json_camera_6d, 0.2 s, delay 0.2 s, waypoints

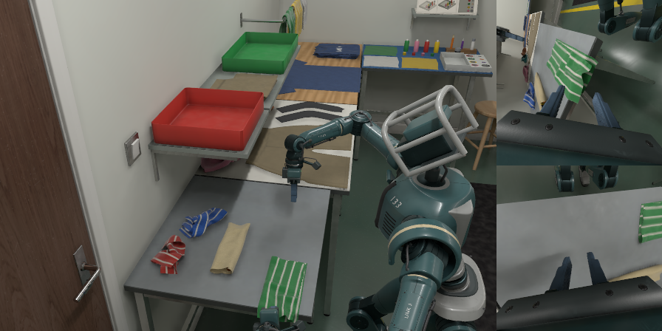R 174 119 1734, 1 96 28, -15 28 -95, 30. L 76 448 1324, 16 5 99, 6 100 -6, 53. Base. Camera 1095, -3 -86 -51
{"right": {"position": [0.174, 0.119, 1.734], "rotation": [0.988, 0.033, -0.150, -0.154, 0.283, -0.947], "gripper": 0.030}, "left": {"position": [0.076, 0.448, 1.324], "rotation": [0.985, -0.071, -0.160, 0.062, 0.996, -0.061], "gripper": 0.053}, "base": [0.000, 0.000, 0.000]}

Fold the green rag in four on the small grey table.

{"right": {"position": [0.173, 0.120, 1.734], "rotation": [0.988, 0.032, -0.154, -0.156, 0.282, -0.947], "gripper": 0.030}, "left": {"position": [0.074, 0.458, 1.324], "rotation": [0.979, 0.043, -0.199, -0.044, 0.999, 0.000], "gripper": 0.050}, "base": [0.000, 0.000, 0.000]}
